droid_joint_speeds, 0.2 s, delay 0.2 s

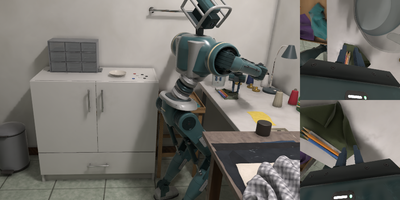R joints 72 -6 -85 70 71 -90 35, 435 106 812, 0 -1 -100, 65 -76 0, 22. L joints 82 65 -93 108 -97 81 -63, 425 307 842, 0 0 -100, 95 -30 0, 22. Torso joints 348. Base. Camera -842 -1400 1416, 36 87 -35, 93 -37 4

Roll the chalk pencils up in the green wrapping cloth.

[-0.07, 0.02, -0.03, 0.08, -0.05, 0.02, 0.19, 0.83, 0.00, 0.00, 0.00, 0.00, 0.00, 0.00, 0.00, 0.80, 0.000, 0.000, 0.000, 0.00]
